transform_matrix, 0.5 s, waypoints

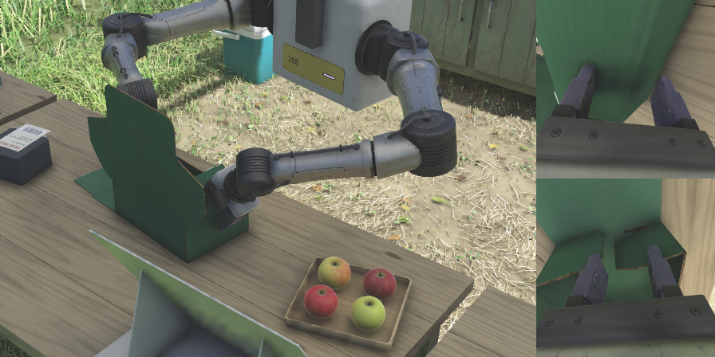R 540 -55 889, -13 0 -99, -99 -3 13, 48. L 551 192 901, 2 -63 -77, -2 77 -63, 68. Base. Camera 1420 1267 1846, -58 -62 -54, -74 68 1
right matrix: 0.025 -0.991 -0.130 0.540 -1.000 -0.025 -0.003 -0.055 -0.001 0.130 -0.992 0.889; gripper: 0.048
left matrix: -1.000 -0.022 0.021 0.551 -0.030 0.772 -0.634 0.192 -0.002 -0.635 -0.773 0.901; gripper: 0.068
base: 0.000 0.000 0.000

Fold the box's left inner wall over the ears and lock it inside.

right matrix: 0.027 -0.991 -0.129 0.540 -1.000 -0.026 -0.006 -0.056 0.003 0.129 -0.992 0.881; gripper: 0.049
left matrix: -1.000 -0.031 0.006 0.551 -0.031 0.958 -0.284 0.166 0.003 -0.284 -0.959 0.890; gripper: 0.064
